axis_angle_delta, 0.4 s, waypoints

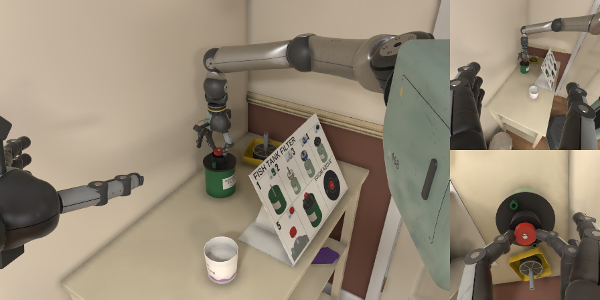R 467 -655 988, -1 0 -100, 76 -65 0, 26, tips 0 -22 144, 23 78 145, 0 21 145, -23 77 145. L 579 86 1435, -15 -95 -29, -98 18 -7, 126, tips 0 76 145, 23 -74 147, 0 -74 147, -23 -74 147. Base. Camera 364 466 1713, 6 -84 -54, -100 -5 -3

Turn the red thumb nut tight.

right position: 0.2 0.0 -0.2; rotation: 0.00 0.00 -1.00 14.1; gripper: 1.1; thumb: 0.0 3.1 -1.5; index: 0.0 0.0 0.0; middle: 0.0 -4.4 -2.6; ring: 0.0 0.1 0.0
left position: 0.0 -0.1 0.0
base: 0.0 0.0 0.0
